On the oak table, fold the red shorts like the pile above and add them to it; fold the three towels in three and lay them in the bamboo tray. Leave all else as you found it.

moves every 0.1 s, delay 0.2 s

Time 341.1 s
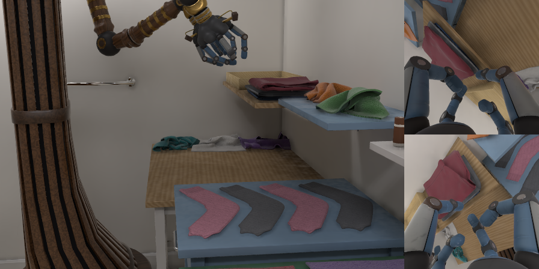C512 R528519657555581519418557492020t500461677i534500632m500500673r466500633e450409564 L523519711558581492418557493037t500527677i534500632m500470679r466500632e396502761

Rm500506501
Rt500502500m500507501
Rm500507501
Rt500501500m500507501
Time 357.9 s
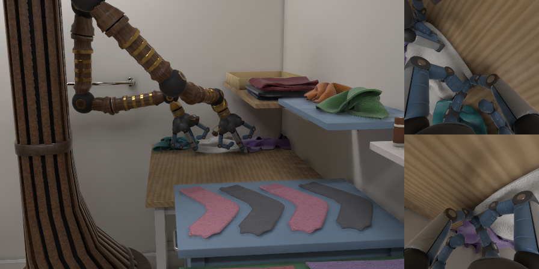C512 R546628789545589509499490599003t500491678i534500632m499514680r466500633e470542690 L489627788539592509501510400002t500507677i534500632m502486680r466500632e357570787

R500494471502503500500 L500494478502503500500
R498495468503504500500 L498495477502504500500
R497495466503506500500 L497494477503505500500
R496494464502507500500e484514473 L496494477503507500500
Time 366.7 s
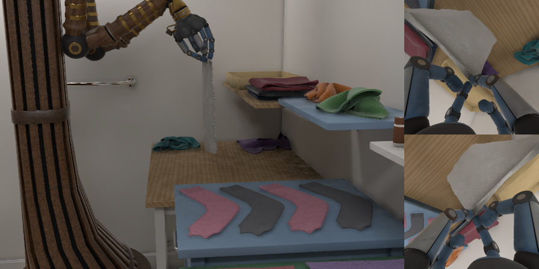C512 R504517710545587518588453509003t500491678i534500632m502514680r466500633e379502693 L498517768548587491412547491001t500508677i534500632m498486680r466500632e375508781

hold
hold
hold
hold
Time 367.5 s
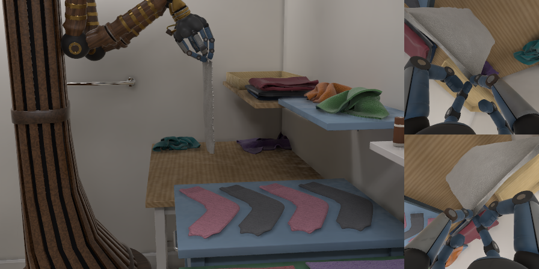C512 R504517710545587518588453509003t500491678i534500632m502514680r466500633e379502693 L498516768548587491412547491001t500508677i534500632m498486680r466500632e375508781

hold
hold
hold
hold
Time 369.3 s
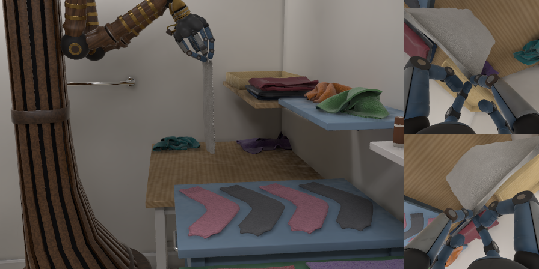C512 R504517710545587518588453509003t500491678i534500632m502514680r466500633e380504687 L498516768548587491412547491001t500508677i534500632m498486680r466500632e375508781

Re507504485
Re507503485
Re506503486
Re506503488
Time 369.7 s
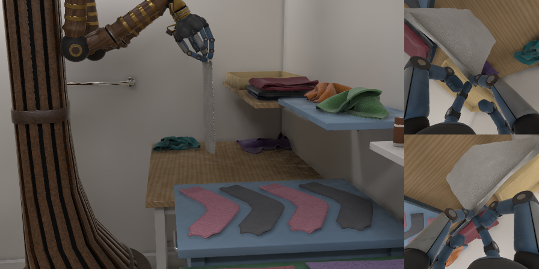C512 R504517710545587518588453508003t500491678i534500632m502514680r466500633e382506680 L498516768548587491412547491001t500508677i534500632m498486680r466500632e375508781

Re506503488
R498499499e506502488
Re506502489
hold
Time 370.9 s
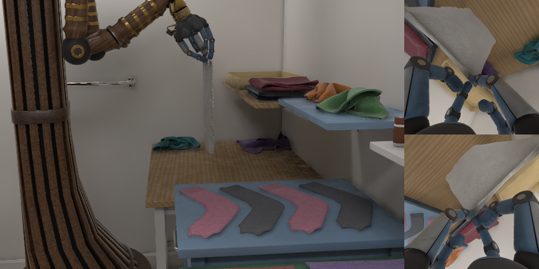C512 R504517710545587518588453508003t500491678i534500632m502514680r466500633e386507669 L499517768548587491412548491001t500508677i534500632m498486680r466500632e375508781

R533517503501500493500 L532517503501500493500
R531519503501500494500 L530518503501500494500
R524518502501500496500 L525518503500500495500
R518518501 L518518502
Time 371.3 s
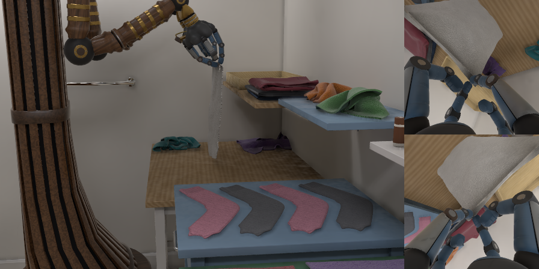C512 R518524711553583519583445508003t500491678i534500632m502514680r466500633e391508668 L513524769555583491417555492001t500508677i534500632m498486680r466500632e379508779

R512518501 L512518502
R508519501 L508519501
R503519500 L503519500
R496518499500500500500 L496518500500500501500
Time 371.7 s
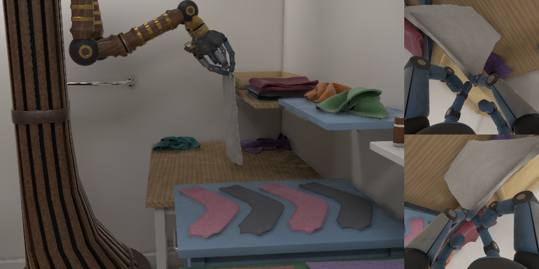C512 R526531712554582519582444508003t500491678i534500632m502514680r466500633e393508668 L520531770558581491418557492001t500508677i534500632m498486680r466500632e381508778

R490517499500500501500 L490517499
R486518499499500502500 L486518499500500502500
R483517498499500503500 L483518498500500503500
R481517498500500504500 L481517498500500504500
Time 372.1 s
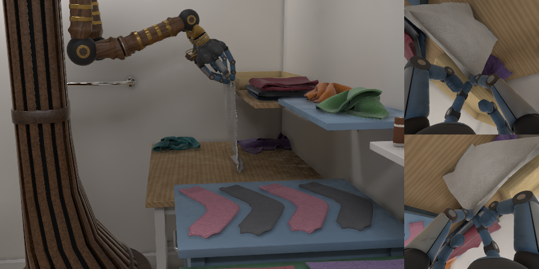C512 R525541712553582519583445508003t500491678i534500632m502514680r466500633e389508668 L519541770556582491418556492001t500508677i534500632m498486680r466500632e377508780

R479518498500500505500 L479518498499500505500
R476519498499500506500 L476519498499500506500
R472520497499500507500 L473520497499500507500
R469521497499501507500 L469521497499500507500
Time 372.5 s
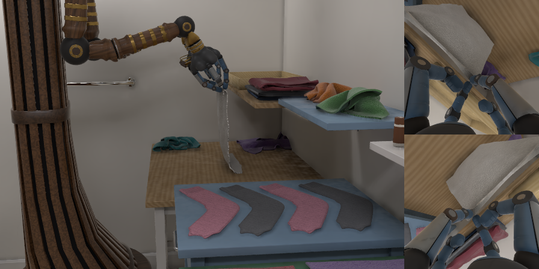C512 R516549711548586519586450508003t500491678i534500632m502514680r466500633e383507668 L511549769551586491414550492001t500508677i534500632m498487680r466500632e372508783

R467522497499500507500e482497495 L467522496499500507500
R466523496499500507500e482496493 L466523496500500507500
R467524496500500507500e482496495 L467524497500500507500e484498513
R469524496500500507500e486497492 L469524497499500507500
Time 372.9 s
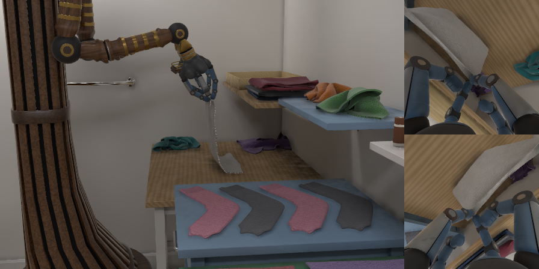C512 R502559710539590518591459509003t500491678i534500632m502514680r466500633e374505667 L497559767542590490409541491001t500508677i534500632m498487680r466500632e364508787

R471523497499500506500e489498489 L471523497499500506500
R473523497499500506500 L473523497499501506500
R474523497499500506500 L474523497499501506500
R474523498499500506500 L474523497499500506500
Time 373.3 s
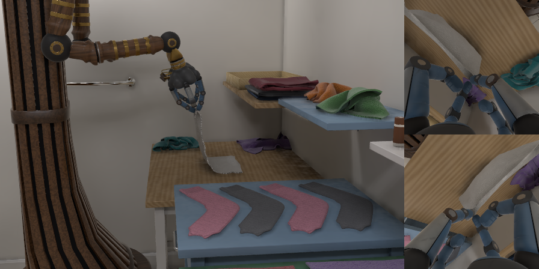C512 R490569709531593517594467509003t500491678i534500632m502513680r466500633e369504664 L485568766534593490406533490001t500508677i534500632m498487680r466500632e358507791

R474523498500500506500 L473523497499500506500
R473523497500500506500 L473524497500500506500
R473524496499500505500 L474525497500500505500
R473526497499500505500 L473525497499500505500
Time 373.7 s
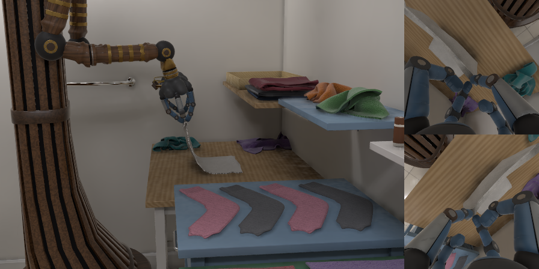C512 R478581707522596516597477509003t500491678i534500632m502513680r466500633e363502663 L472580765525596488403524491001t500508677i534500632m498487680r466500632e352506795

R473526497500500504500 L473526497499500505500
R472527497500500504500e491496493 L473527497500500504500
R473527497500500504500e494497493 L473528497500500504500
R473527496499500504500 L474527497499500504500
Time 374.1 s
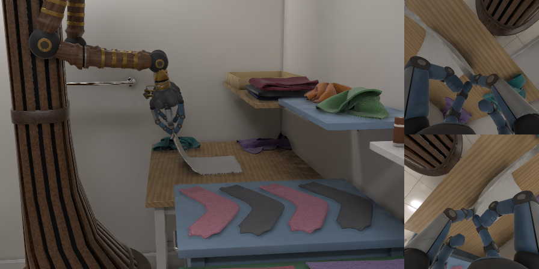C512 R466592706515598515598483509003t500491678i534500632m502513680r466500633e359500662 L460592764518598488402517490001t500508677i534500632m498487680r466500632e348505797

R473528496499500504500 L473528497499500504500
R473529497500500504500 L472529497500500504500e493498507
R473530497500500503500 L472529497500500503500
R471531497500500503500 L472531497499501503500
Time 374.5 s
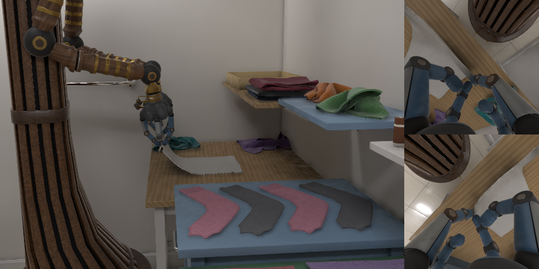C512 R454605705509599514599490509003t500491678i534500632m502513680r466500633e356499660 L448605763512598487401511490001t500508677i534500632m498487680r466500632e344504799

R471531497500500503500 L472531497499500503500
R473529497 L474529497500500502500
R477526497500500501500 L477526497
R481523498 L481523497
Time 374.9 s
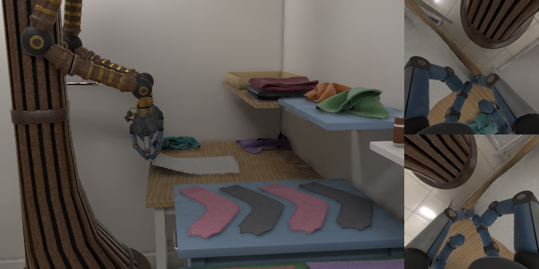C512 R442619704504599514599494509003t500490678i534500632m502513680r466500633e354498660 L436619762507599487401506490001t500508677i534500632m498487680r466500632e342503800

R486518498 L486518498
R489513499 L490513498
R493507499 L493508499
R497503499
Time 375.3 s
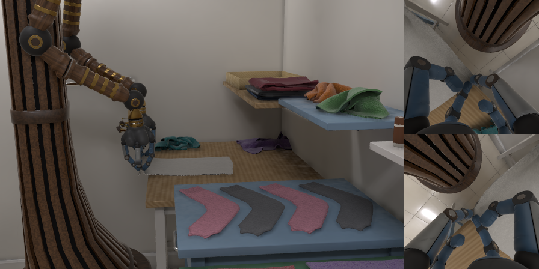C512 R434628703504599514599495509003t500490678i534500632m502513680r466500633e354498660 L429628761507599487401506491001t500508677i534500632m498487680r466500632e341503800

hold
hold
R500499500
hold
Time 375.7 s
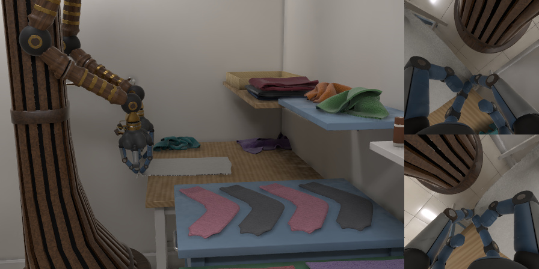C512 R433630703504599514599495509003t500490678i534500632m502513680r466500633e353498660 L428630761507599487401506491001t500508677i534500632m498487680r466500632e341503800

hold
R500500500 L501500499
R501500501
L500500500
R500500499
hold
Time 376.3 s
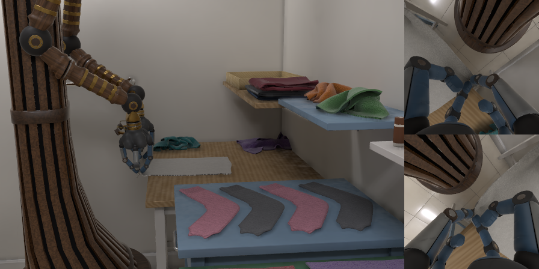C512 R433630704504599514599495509003t500490678i534500632m502513680r466500633e354498660 L428630761507599487401506491001t500508677i534500632m498487680r466500632e341503800

hold
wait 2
Lt500505501m502495500
Lt500512503m502493501
hold
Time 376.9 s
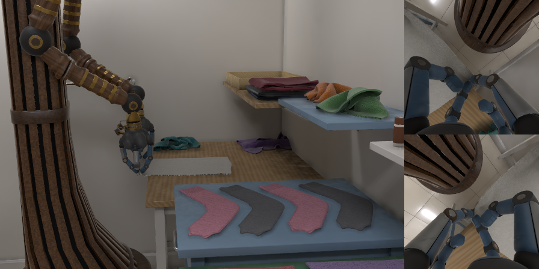C512 R433630704504599514599495509003t500490678i534500632m502513680r466500633e354498660 L428630761507599487401506491002t500509677i534500632m498487679r466500632e341503800

Lt500512502m500493500
Lt500512501m500493500
Lt500512501m500493500
Lt500512501m500493500
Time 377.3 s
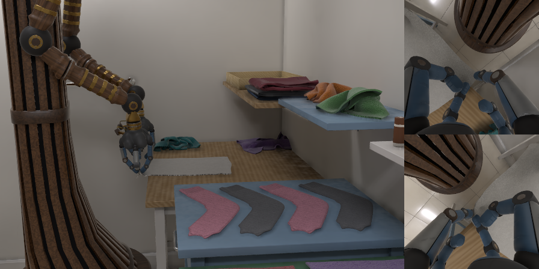C512 R433630704504599514599495509003t500490678i534500632m502513680r466500633e354498660 L428630761507599487401506491026t500525680i534500632m500479679r466500632e341503800

Lt500508499m500493500
Lt500503498m500493500
Lt500499497m500493499
Lt500496497
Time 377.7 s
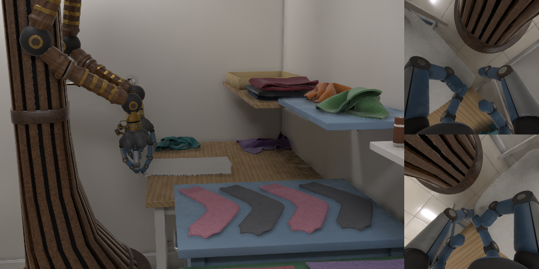C512 R433630704504599514599495509003t500490678i534500632m502513680r466500633e354498660 L428630761507599487401506491046t500536680i534500632m500470680r466500632e341503800

hold
Lm500498500
Rt500488502m498507501
hold
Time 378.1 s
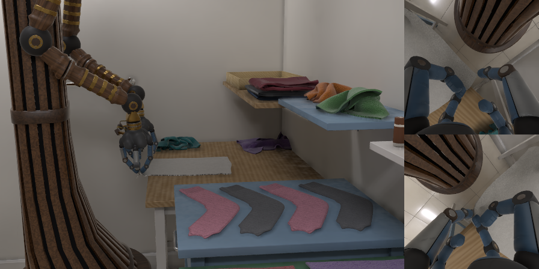C512 R433630704504599514599495509003t500490678i534500632m502513680r466500633e354498660 L428630761507599487401506491047t500532677i534500632m500466679r466500632e341503800

Rt500488502
Rt500488501m499507500
Rt500488501m499507500
Rt500488501m500507500
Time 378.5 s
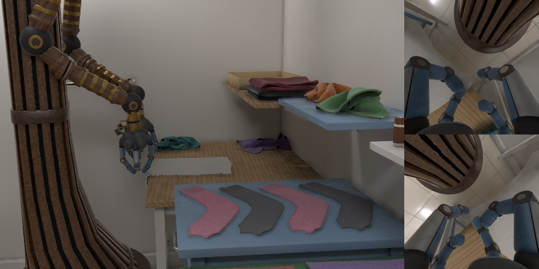C512 R433630704504599514599495509024t500476680i534500632m500520680r466500633e354498660 L428630761507599487401506491047t500532677i534500632m500465679r466500632e341503800

Rt500492499m500507500
Rt500497498m500507500
Rt500501497m500507500
Rt500504497m500507499
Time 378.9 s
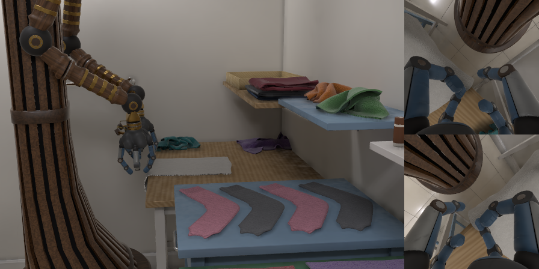C512 R433630704504599514599495509044t500464680i534500632m500528680r466500633e354498660 L428630761507599487401506491047t500532677i534500632m500465679r466500632e341503800

hold
hold
hold
R500493500 L501493500500500501500
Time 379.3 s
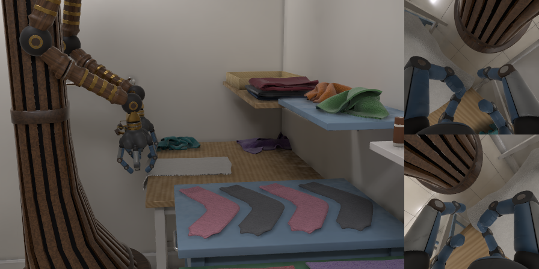C512 R433630704504599514599495509047t500468677i534500632m500534679r466500633e354498660 L428630761507599487401506491047t500532677i534500632m500465679r466500632e341503800

R502486500500500501500 L502485500
R504482500 L503481500500500501500e497498506
R506481500500500501500 L505482500
R510486501500500502500 L511486500500500502500
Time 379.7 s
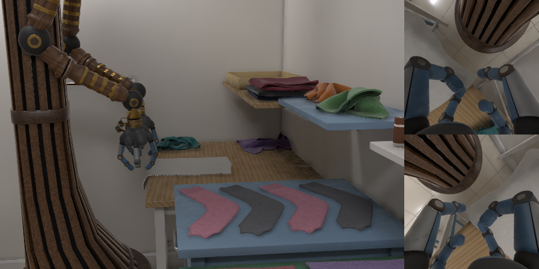C512 R435625704503599514599495509047t500468677i534500632m500535679r466500633e352498660 L429624761506599487401505491047t500532677i534500632m500465679r466500632e340503801

R517491502 L518491501
R527494503500500502500 L527493501500500502500
R533494504 L532494502
R534495504500500502500 L534495502500500501500
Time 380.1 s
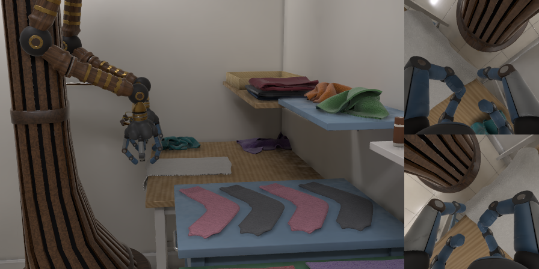C512 R442620705501599514600498509047t500468677i534500632m500535679r466500633e357500661 L436620761504599486400502491047t500532677i534500632m500465679r466500632e345504799

R531497503 L532496502500500501500
R525497502 L525497502500500501500
R516497502 L516498501
R507499501 L506499500
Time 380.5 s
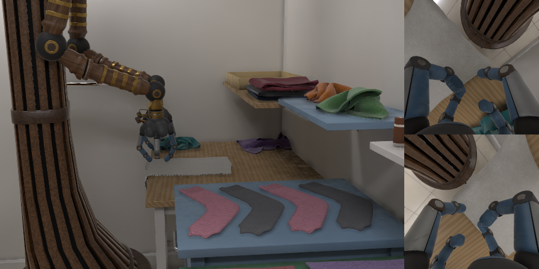C512 R456618706499599514600500509047t500468677i534500632m500535679r466500633e368504662 L450618762502599486400500491047t500532677i534500632m500465679r466500632e355507792

R501500500500500500500
R499499500
hold
R500501499 L501500499
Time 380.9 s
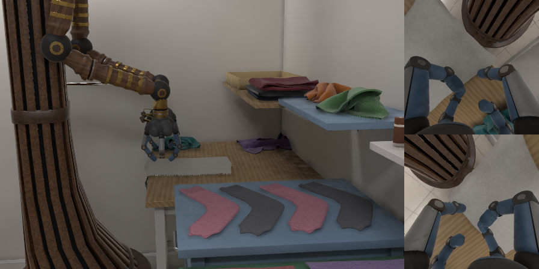C512 R457618706499599514600500509047t500468677i534500632m500535679r466500633e370504663 L452618762502599486400500491047t500532677i534500632m500465679r466500632e357507791

R501506496500502499500 L506505496500502499500
R502511494500504498500 L511511494500504498500
R502515492500505497500 L512516493501505497500
R502518492500505497500 L512517492501505497500
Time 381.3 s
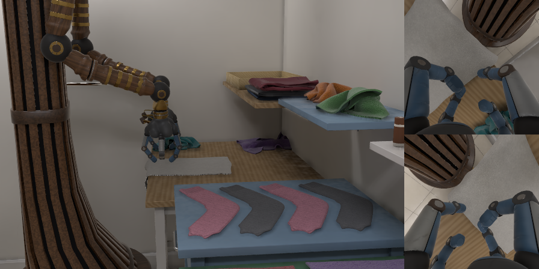C512 R458621705500599514600499506047t500468677i534500632m500535679r466500633e370504663 L455621761503599486400502494047t500532677i534500632m500465679r466500632e360508789

R501517495500503498500 L506516495
R500513499 L502513499
R499511500 L499512501
R499510500 L499510500
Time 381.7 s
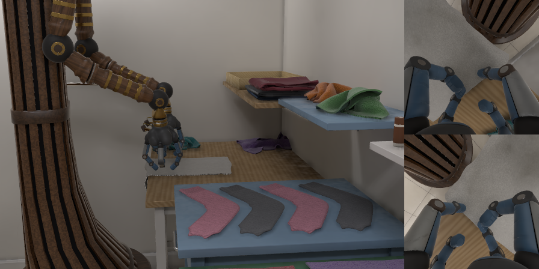C512 R459628703504599514600496502047t500468677i534500632m500535679r466500633e372505663 L458628759504599486400504498047t500532677i534500632m500465679r466500632e366508786

R500508500 L499508499
R499505500 L499505500
L499502500
hold
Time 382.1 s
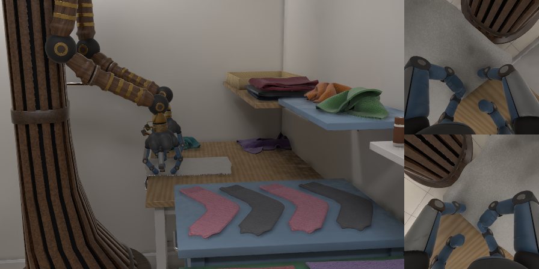C512 R459631703504599514600496502046t500469676i534500632m500534678r466500633e374505663 L458631759504599486400504498047t500532677i534500632m500465679r466500632e367508785

R499503500
hold
hold
Lt500494504m500507501
hold
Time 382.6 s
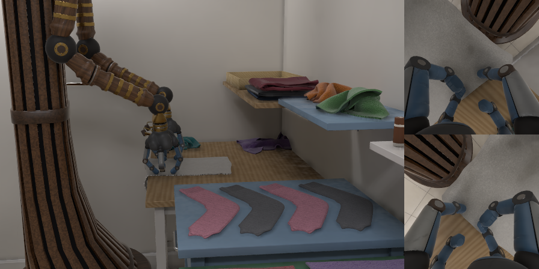C512 R459631703504599514600496502046t500469676i534500632m500534678r466500633e374505663 L458631759504599486400504498047t500531677i534500632m500465679r466500632e368508785

Lt500494504
Lt500493502m500507500
Lt500490500m500507500
Lt500487497m500507500
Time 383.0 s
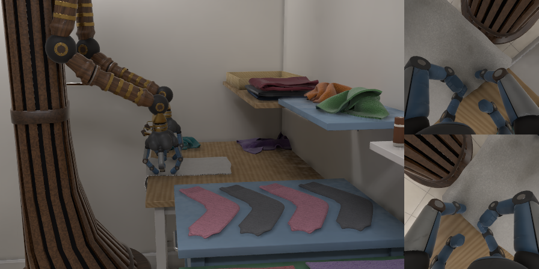C512 R459631703504599514600496502046t500469676i534500632m500534678r466500633e374505663 L458631759504599486400504498031t500522680i534500632m500472680r466500632e367508785

Lt500486495m500507500
Lm500507500
Lt500494497m499507500
Lm500507499
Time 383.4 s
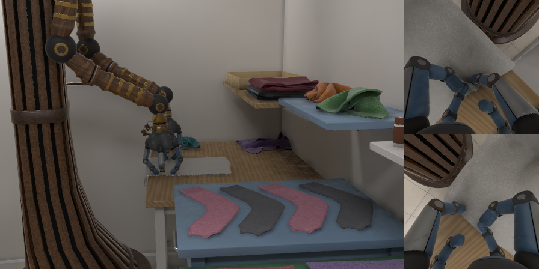C512 R459631703504599514600496502045t500469676i534500632m500534678r466500633e374505663 L459631759505599486400504498008t500507676i534500632m500479680r466500632e367508785

Lm500509497
Lm500510496
Lm500510496
Rt500506504m500493501 Lm500510496
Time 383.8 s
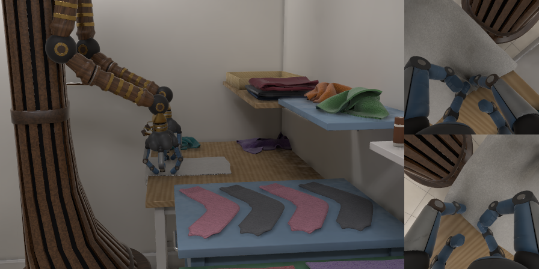C512 R459631703504599514600496502045t500469676i534500632m500534678r466500633e374505663 L459631759505599486400505498004t500506676i534500632m500483680r466500632e367508785

Lm500511496
Rt500506504 Lm500511495
Rt500506503m500493500
Rt500508501m500493500
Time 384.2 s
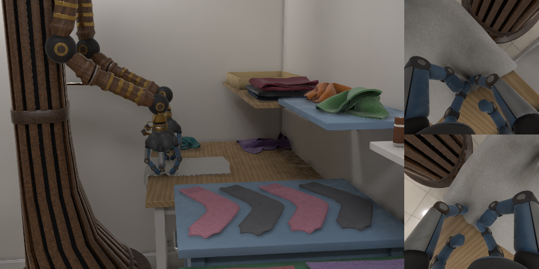C512 R459631703503599514600496502032t500477679i534500632m500529679r466500633e374505663 L459631759505599486400505498003t500507676i534500632m500485681r466500632e367508785

Rt500511498m500493500
Rt500513496m500493500
Rm500493500
Rm500493500
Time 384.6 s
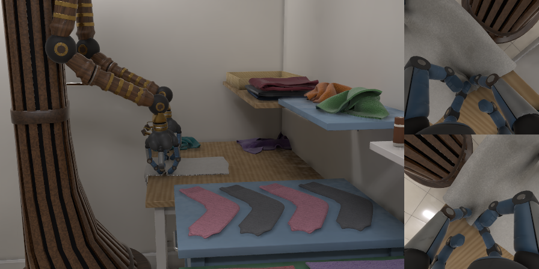C512 R460631703504599514600496502012t500490677i534500632m500522679r466500633e374505663 L459631759505599486400505498002t500507676i534500632m500485680r466500632e367508785

Rm499493499
Rm499493499
Rm499492498
Rm499491497
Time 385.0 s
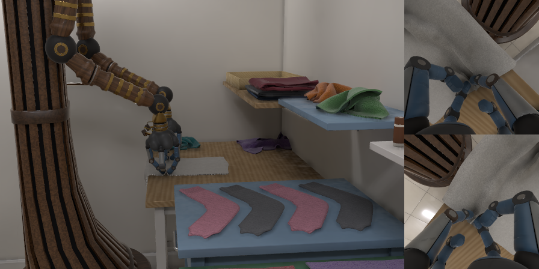C512 R460631703505599514600495502005t500493677i534500632m501517680r466500633e374505663 L459631759505599486400505498002t500507676i534500632m500485680r466500632e367508785

Rm499490497
Rm499490496
Rm499489496
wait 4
R497497500500500501500 L499495501500500500500
R500487500500500500500 L501486501500500499500
R506473501500499498500m499491495 L505472501500500498500
